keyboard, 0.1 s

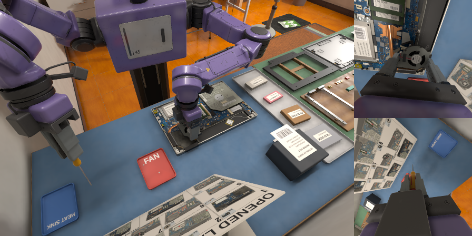R -231 322 178, 9 95 -28, -93 19 32, 16. L 16 534 376, 2 100 -4, 45 -5 -89, 71. Base. Camera 1390, -3 78 62, 100 4 0

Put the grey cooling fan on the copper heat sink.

R> x16 L> f3 x4
